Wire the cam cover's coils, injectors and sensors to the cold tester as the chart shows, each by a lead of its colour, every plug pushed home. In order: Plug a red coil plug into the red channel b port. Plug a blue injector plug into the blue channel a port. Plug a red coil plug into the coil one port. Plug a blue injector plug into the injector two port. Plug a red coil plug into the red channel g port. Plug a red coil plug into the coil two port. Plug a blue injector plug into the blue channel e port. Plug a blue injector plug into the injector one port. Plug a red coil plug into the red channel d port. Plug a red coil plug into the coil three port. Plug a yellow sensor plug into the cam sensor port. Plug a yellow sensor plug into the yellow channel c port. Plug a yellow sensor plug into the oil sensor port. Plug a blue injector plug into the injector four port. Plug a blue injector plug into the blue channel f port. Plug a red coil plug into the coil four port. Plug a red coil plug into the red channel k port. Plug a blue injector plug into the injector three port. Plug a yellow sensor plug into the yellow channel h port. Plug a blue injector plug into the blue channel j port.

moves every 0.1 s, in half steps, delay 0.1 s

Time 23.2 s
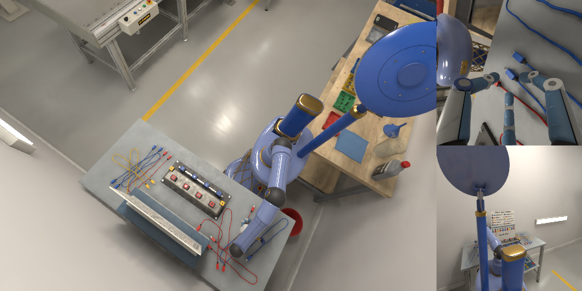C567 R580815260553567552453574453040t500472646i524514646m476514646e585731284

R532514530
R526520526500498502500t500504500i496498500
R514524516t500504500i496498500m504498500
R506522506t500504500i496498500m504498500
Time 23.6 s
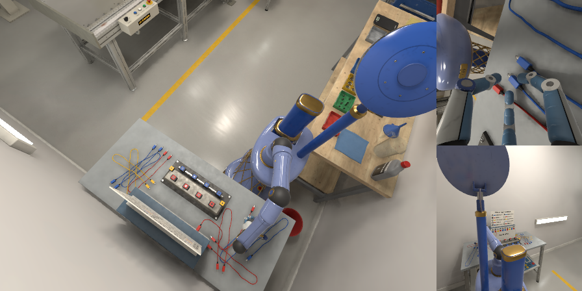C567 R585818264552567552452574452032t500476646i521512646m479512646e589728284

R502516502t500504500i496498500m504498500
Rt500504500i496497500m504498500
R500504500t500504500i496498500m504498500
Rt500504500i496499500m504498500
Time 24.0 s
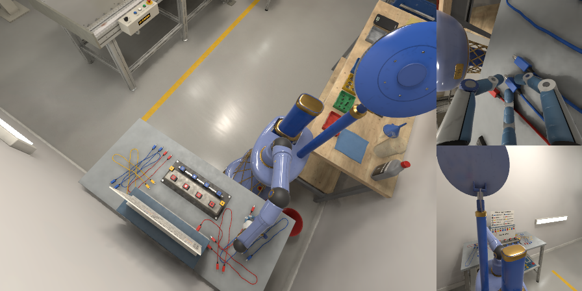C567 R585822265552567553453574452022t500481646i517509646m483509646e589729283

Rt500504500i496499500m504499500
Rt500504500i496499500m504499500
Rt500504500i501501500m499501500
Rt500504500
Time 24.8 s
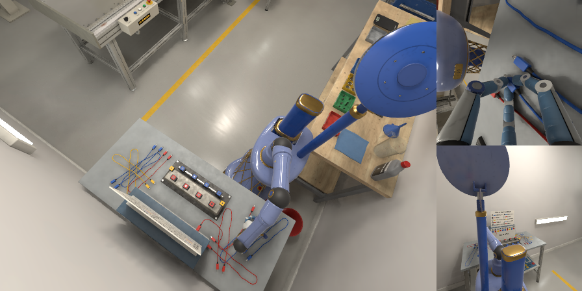C567 R586822265552567553452574452009t500490645i513506646m487506646e589729283

Rt500518488i469485476m531486476
Ri469487477
R500498500t500516489
R498480500500502500500
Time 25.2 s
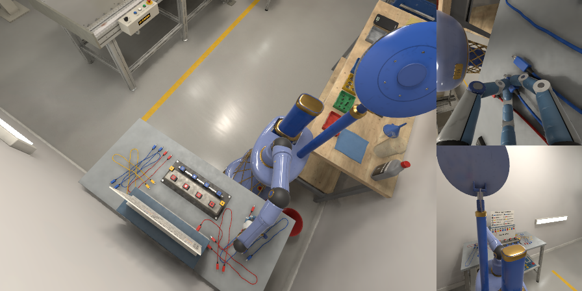C567 R586822265552567553452574452004t500494643i512504645m488503645e589729283

R496460500498504500500m531487476
R494454502496514500500
R492454502492526502500
R486452502488538502500
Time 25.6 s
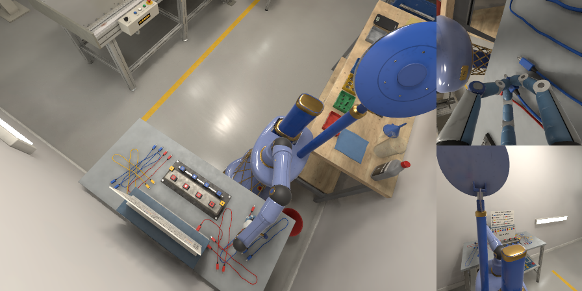C567 R585815265554568549450573454004t500494643i512504645m488503645e588724286

R480444504486548502500
R474442504486554502500t500515491i468488476m532488476
R472442504488556502500
R470444502490556500500
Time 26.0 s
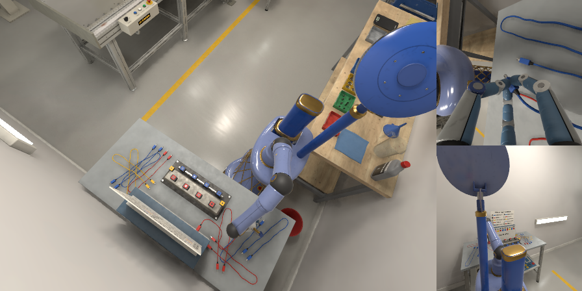C567 R581804265565573521435568467004t500494642i512504645m488503645e585709297

R470444502490554500500
R468446504492554498500e505452550
R464448504494556496500
R462452502494556496500
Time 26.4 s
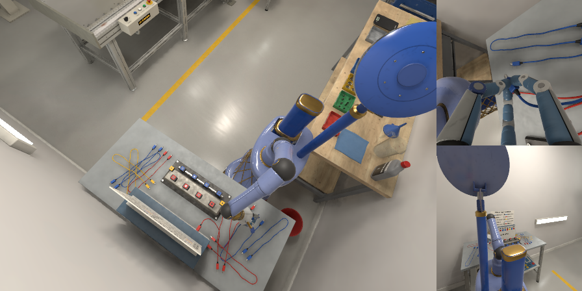C567 R575792264567573487426566491004t500495643i512504645m488504645e585697309

R460454502494556496500t500514491i467488475m533488475
R456456501496556494500
R454462501496556492500
R450468501496556490500
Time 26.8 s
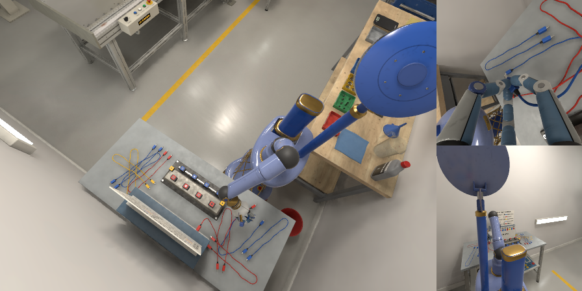C567 R566782263558570458431569520004t500495643i512504645m488504645e587689320

R450470501496554490500t500513492
R446476499498554488500
R444484499498554488500
R442488499498554486500
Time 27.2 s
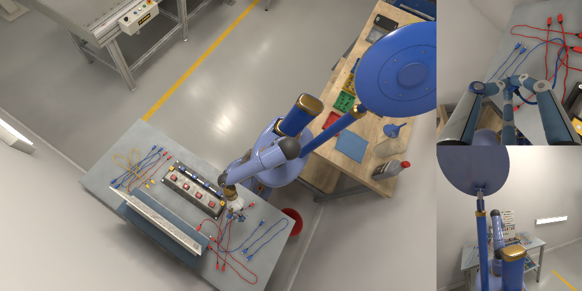C567 R554775263541564435451575544004t500495643i512504645m488504645e588685327

R442490499496556486500t500512492i466488474m533488474
R442494499496556486500
R442496499498554484500
R442498497498552482500
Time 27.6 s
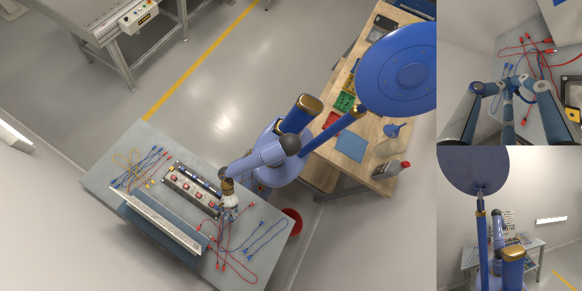C567 R541773262518559422482580557004t500495643i512504645m488504645e588684330

R444502495496552482500e506500494
R444506493496554482500t500511493i466488473m534488473
R444508489496554482500
R452508481496550482500
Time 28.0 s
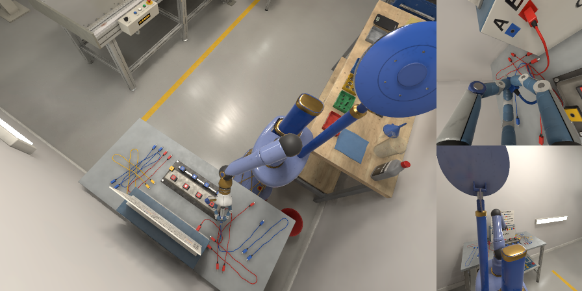C567 R527773261494557418517582555004t500495643i512504645m488504645e588684329

R460508476496544482500
R468508470498534486500
R472508468498526492500
R478508466498514496500t500510494i466489473m534489473
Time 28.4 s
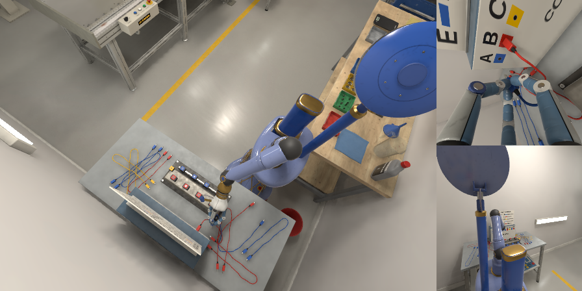C567 R517775256476557421544578544004t500494643i512504645m488504645e588686326

R482508468
R486504478
hold
hold
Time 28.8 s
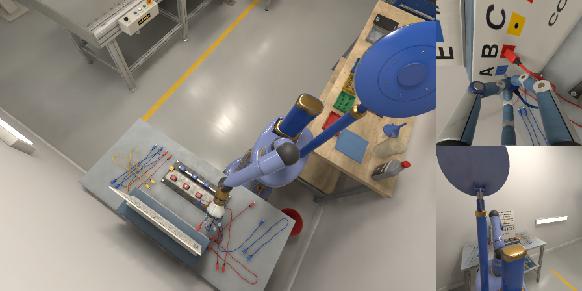C567 R512777250473557423549578540004t500494643i512504645m488504645e587688321

R502500500
Rt500509495
R498500496
R494498492i465489473
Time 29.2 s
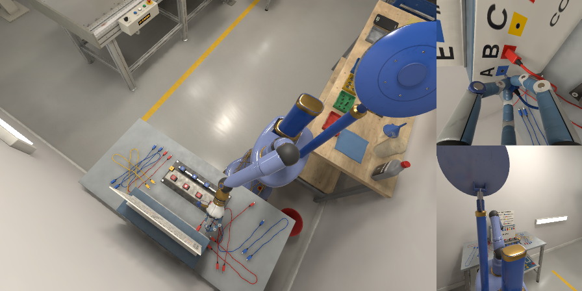C567 R513777250472557423548578540004t500494643i512504645m488504645e587688321

R492498492500502500500i466490474m534490474
R494500492t500509495
R496500494t500517488i470485477m530485477
R498500498
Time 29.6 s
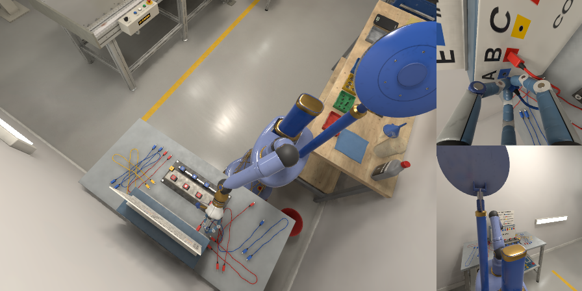C567 R511777248472557423549578540004t500494643i512504645m488504645e586689320

Rm530486477
Rt500516489
Rt500517489
hold
R498500498
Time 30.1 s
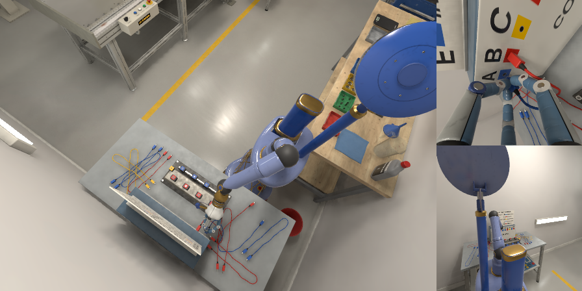C567 R511777248472557423549578540004t500495643i512504645m488503645e586689320

R498500496
R496500492
R492498490
R490500486
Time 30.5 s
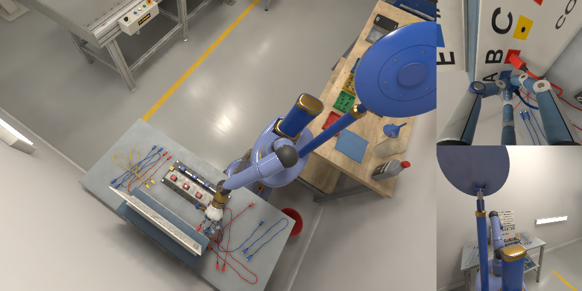C567 R510777247472557423549578540004t500495643i512504645m488504645e586690319

R488500482
R488500482
R488502480
hold
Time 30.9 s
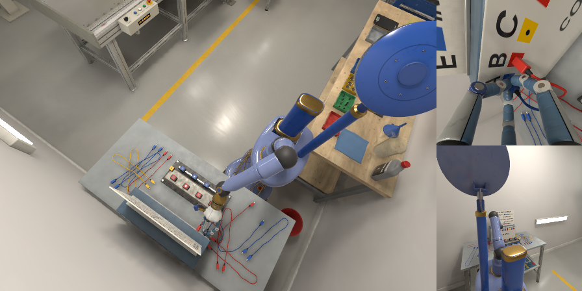C567 R509776245472557423549578540003t500496642i512505645m488504645e585691318

R492502488t500514490i471485478m530485478
hold
hold
R496502492t500512492i473485480m528486480
R498502496t500501498i485492490m516493490
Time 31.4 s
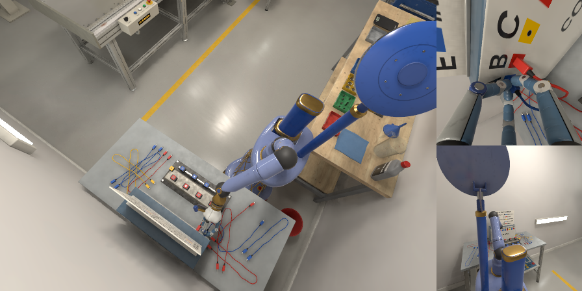C567 R509776245472557423549578540003t500496642i511505645m488505645e585691318

R500502498t500484503i503503499m497504499
R500500500t500478504i512509501m488509501
R500500500t500476504i513511501m486511501
R502498504t500482504i514511502m488509502
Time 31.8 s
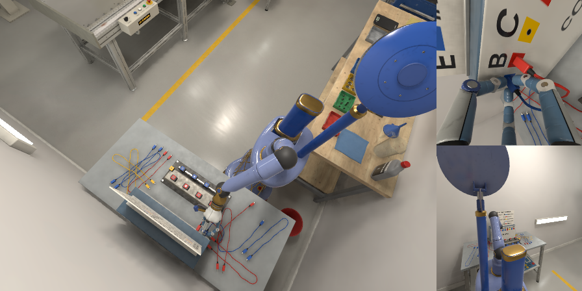C567 R509777245472557423549578540018t500485643i516508645m483509645e585691318

R504490512t500482505i512509502m495504501
R506482522500498500500t500483505i509506501m499500500
R514476534502496500500t500485504m501499500
R521474542502492502500i503501500
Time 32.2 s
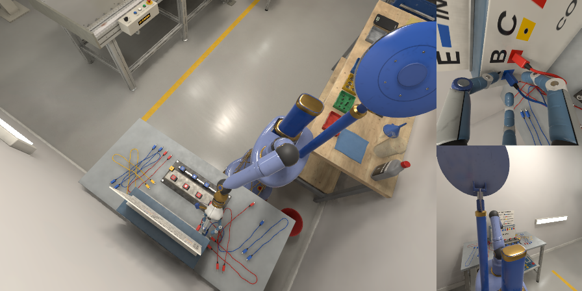C567 R511774249472557423548578540047t500468647i528518647m475515647e586689321

R525478542506482506500t500503499i501499500
R526482538510470510500t500508499i497497500
R532484540512460512500t500508499i495496500e506490520
R539484544514452512500
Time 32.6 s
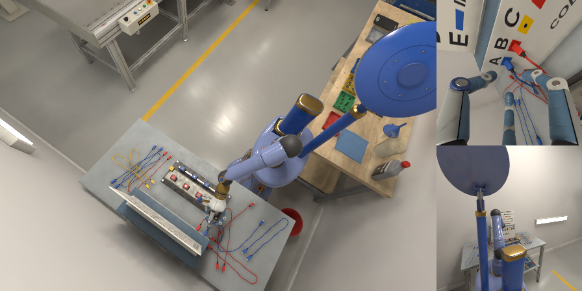C567 R517770258481560422536578551046t500469647i528517647m476514646e589684328

R545486545514448512500i497498500
R547490545514446512500t500501500
R550494541512446512500
R552494539512444510500
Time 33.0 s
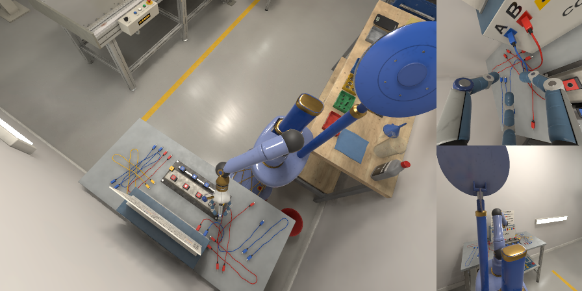C567 R528768267504566425505575566041t500472647i525514647m476514646e590682333

R552496539510444508500
R554498537510444508500
R556500533508444508500
R556502531508444506500
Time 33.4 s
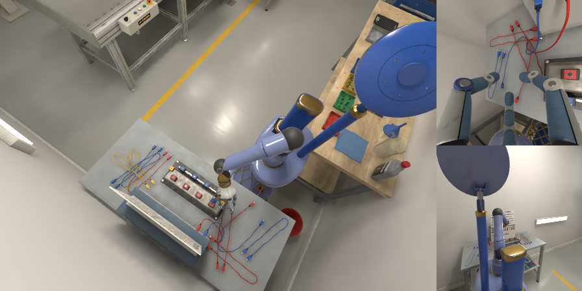C567 R540767276527572436471569567040t500472647i525514647m476514646e590682335

R556504531506444504500
R558510527506444502500
R556522521504444502500
R552534513504442500500
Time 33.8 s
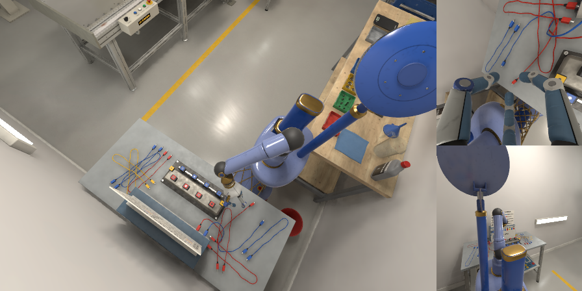C567 R553769282546576454444565552040t500472647i525514647m476514646e590682335

R546546505504442498500
R538554498504444498500
R532558492502446498500
R526560488502446496500
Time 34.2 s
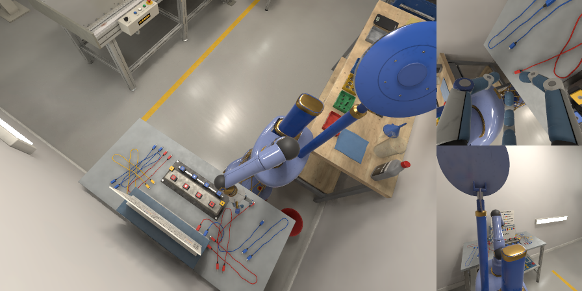C567 R562780284561577479427564525040t500472647i525514647m476514646e586686327

R522562486502444494500e477552430
R520566484502446492500
R520566486502446492500
R520564490500446492500
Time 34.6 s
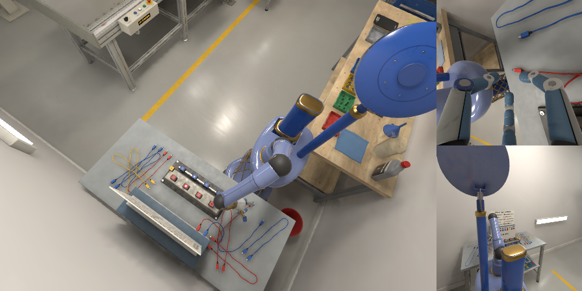C567 R567793282567574507427568495040t500472647i525514647m476514646e581697312

R520562492500450490500
R518558494502454490500
R514550498502462492500
R512542500502472494500
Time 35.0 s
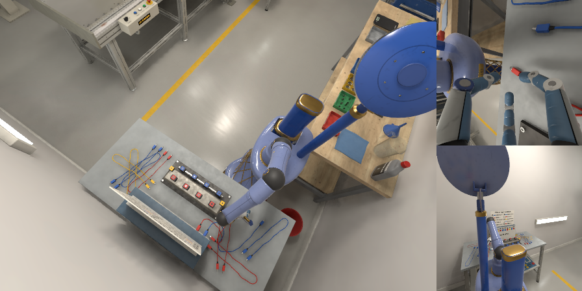C567 R571806281565568533439573470040t500472647i525514647m476514646e577710300

R512540502500482496500
R512540504500490498500
R506524504
R502508502
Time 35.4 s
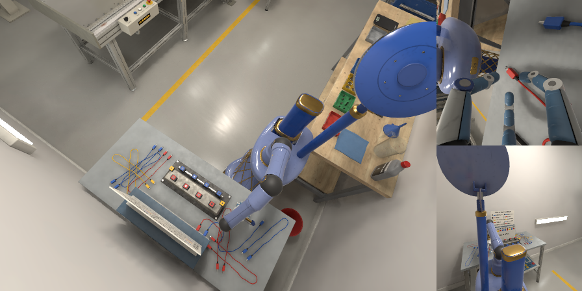C567 R574815282563566542445575464040t500472647i525514647m476514646e577717295

hold
hold
R522506512t500504500i497498500m502499500
R540514522t500506500i496497500m504498500
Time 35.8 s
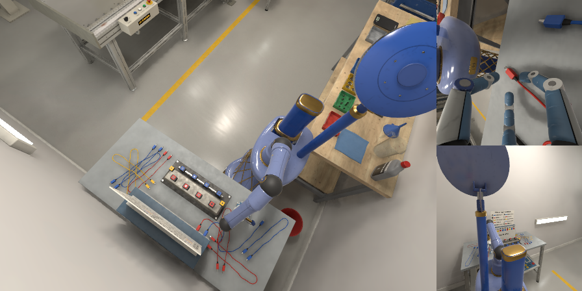C567 R574816282563566541445575464040t500472647i525514647m476514646e577718294

R534518520500502502500t500506500i496497500
R518522512t500506500i495497500m504498500
R506522504t500506500i495498500m504498500
R502518500498500500500t500506500i495498500m504498500
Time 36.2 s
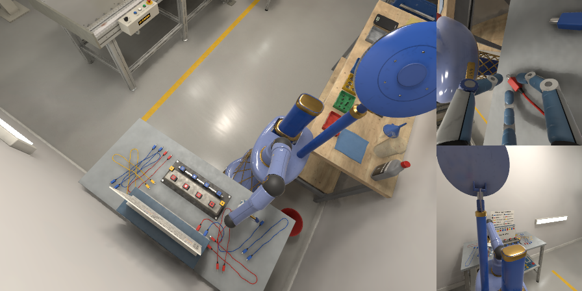C567 R580820286563566541444575464028t500480647i520511647m480512646e579716294

Rt500506500i495497500m504497500
Rt500506500i495498500m504498500
Rt500506499i495498500m504499500
Ri495498500m504498500
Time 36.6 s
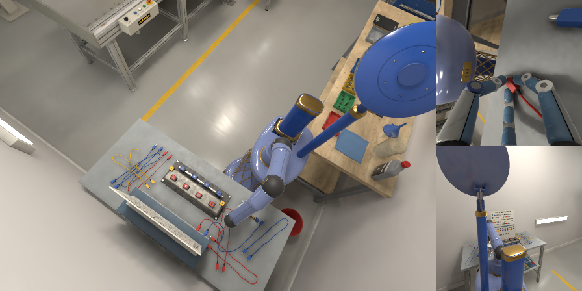C567 R580822285563567540444574463015t500487647i514508647m484508646e579717294

Rt500503500i495497500m504498500
Rt500505497i492496495m507496496
Rt500512493i483491489m517491490
Rt500513492i482491487m518491488
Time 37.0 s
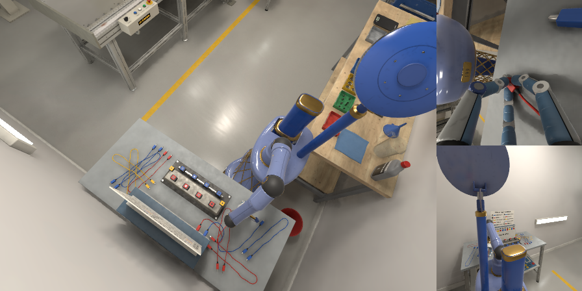C567 R580822285563567540444574463008t500492645i512505647m486506647e579717294

Ri481491488m519492488
Rt500514491i476488483m525489483
Rt500515490i475487481m526488482
R500496500t500515490i474487480m527488481
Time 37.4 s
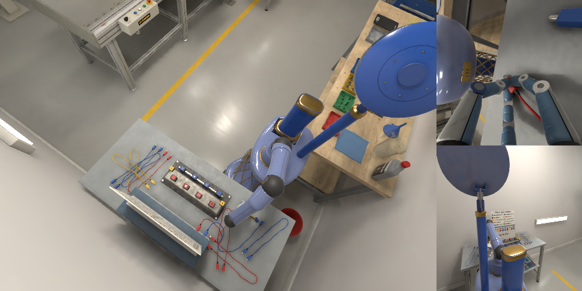C567 R580822285563567540444574463005t500495644i511504645m487505645e579717294

R498478500
R496456502496498500500t500515490i473488479m528488480
R494444502484496502500e516450528
R488442500474494502500
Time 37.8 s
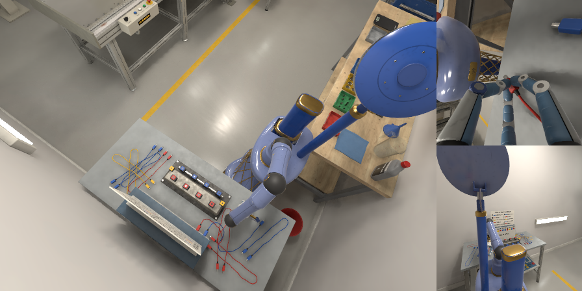C567 R580816286562568539444573461004t500495643i510504645m487505645e579713296

R480430500464490504500
R470418502454486505500t500516490i472487479m529488479
R464412504450482509500
R456414501452480511500
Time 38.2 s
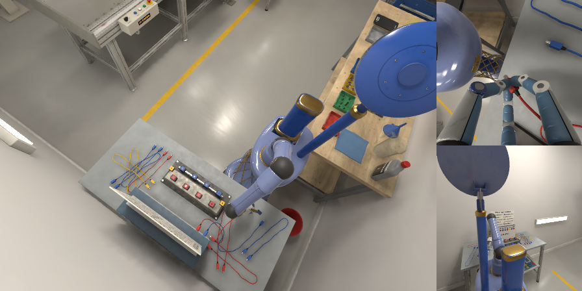C567 R575800285556580521446555436004t500495643i510504645m487505645e583698309

R448420501454480513500
R444424501454480515500
R436432501454480517500t500514491i472488480m529489480
R428440501456478519500
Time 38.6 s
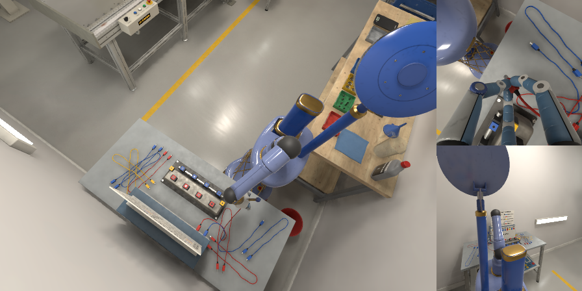C567 R563783285545589497453521414004t500496643i510504645m487505645e588685327

R418456501458478523500
R414470501458478525500
R410482505460478530500
R408490509462478532500t500513492i473489480m528489480
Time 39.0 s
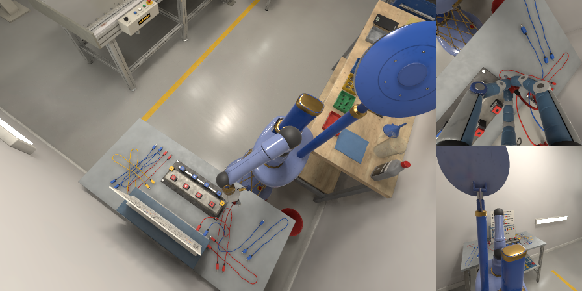C567 R544774285531591474468484406004t500496643i510505645m487506645e588682337

R408502513462478534500
R412514517464480536500
R426528517470484536500
R444540511474486532500m529490480
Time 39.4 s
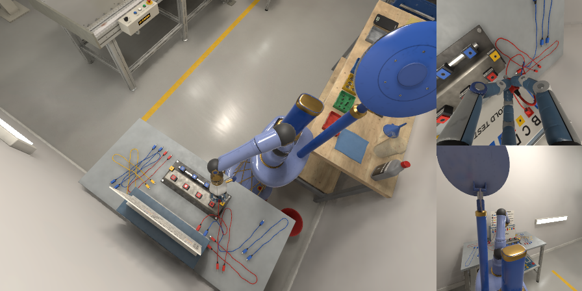C567 R524775287515587453491453412004t500495643i510505645m487506645e583683340

R466548504480488524500
R480550500488494518500
R492546496494498510500e480514488
R498538496
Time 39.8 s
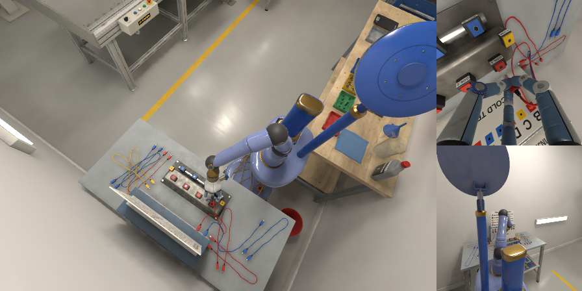C567 R517785287505582442506442419004t500496643i511505645m487506645e576685341

R500524496t500512493i472490480
hold
R502500500
Rm528491481
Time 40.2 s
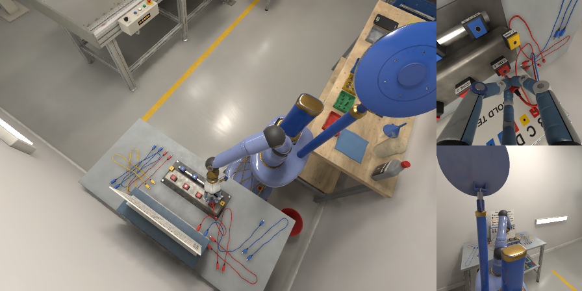C567 R517789286504581442507442419004t500496644i510505645m487506645e574687339

R502500498t500511493i473491481m528491482
R504506494
R504512490
R502514492
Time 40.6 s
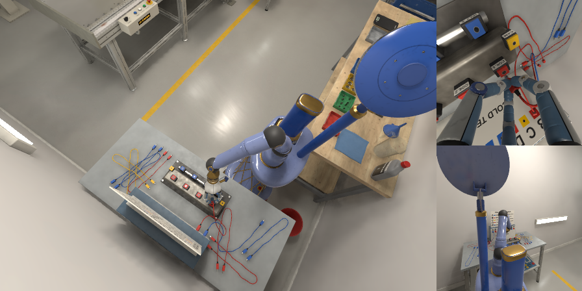C567 R517790285504581442507442419004t500496643i510505645m487506645e574687339

R502512496498500500500t500510494
R500506500
R500502502
hold
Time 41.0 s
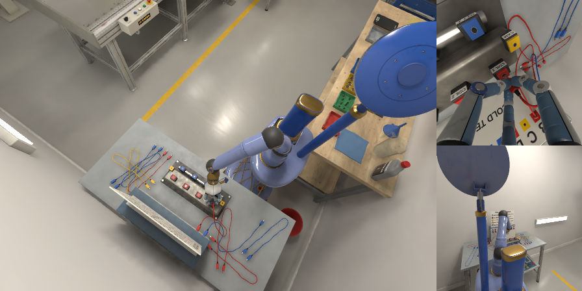C567 R517792285504581441507441419004t500496644i510505645m487506645e572688338

hold
R500502500
R498506500
R498510500t500509495m528492482
R500512500
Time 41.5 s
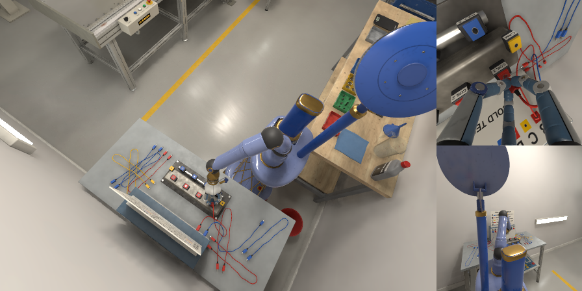C567 R517793285504581441507441419004t500496644i510505645m487506645e572688338

R502514500i473492482
R500518500
R500520500t500508495
R500520498m527491482
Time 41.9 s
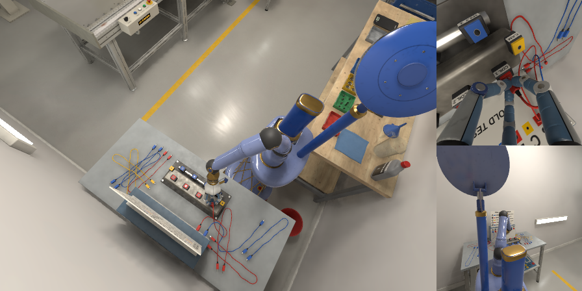C567 R517796285504581441507441420004t500497643i511507646m487508645e570689338

R500516496t500506496i474491482
hold
Rt500507496i473490481m529490481
R502510498t500508495i469488477m531488477
Rt500506497i476489484m525489484
R502506498t500502499i491496496m510496496
R502502498t500499500i501500500m500500501
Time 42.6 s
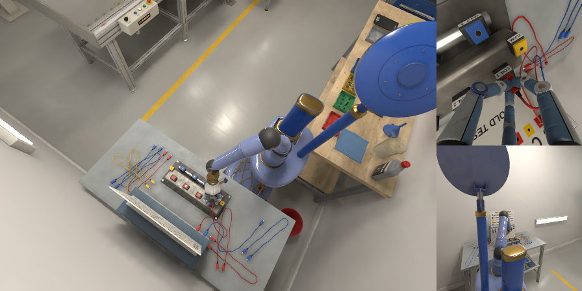C567 R517797285504580441507440420004t500497642i510507645m487508645e569690338

R502500498t500499500i501501500m499501500
R500498496t500498500i501501500
Rt500497500i502501500m499501499
R502494500t500491501i505503500m496503500
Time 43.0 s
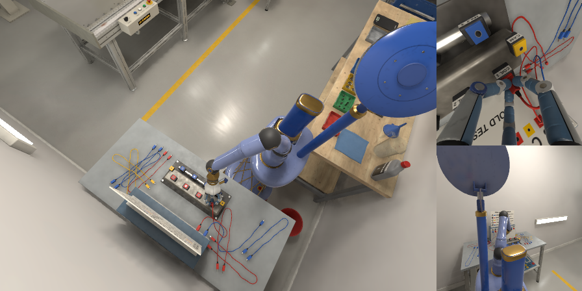C567 R517796285504581441506441420009t500495643i512508646m485509646e570689338

R502484508t500480502i512507500m489508500
R502470516t500479503i511506501m487508501
R506454520502502496500t500486502i507504501m491505501
R514442516506502494500i503501501m498501501
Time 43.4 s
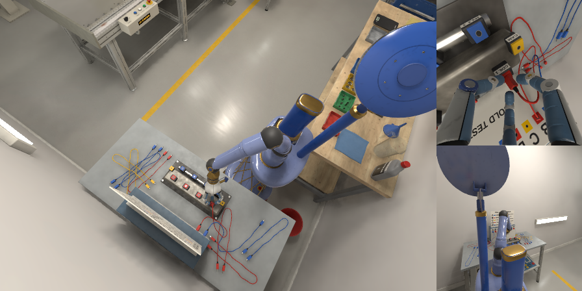C567 R518793287504581441507441419034t500478645i521513646m476514646e572688339

R526434504514504486500m502498500
R538430490522508478500m503498500
R550430475528512474500
R564430461534514472500
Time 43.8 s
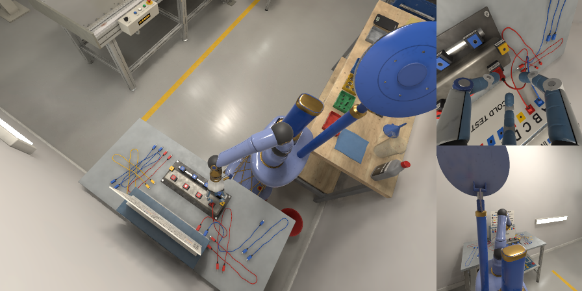C567 R523779288510586449498449414041t500472646i524514647m474515647e582683341

R575438449536514472500
R581452443536514474500
R587468441538516474500
R591482439540516476500
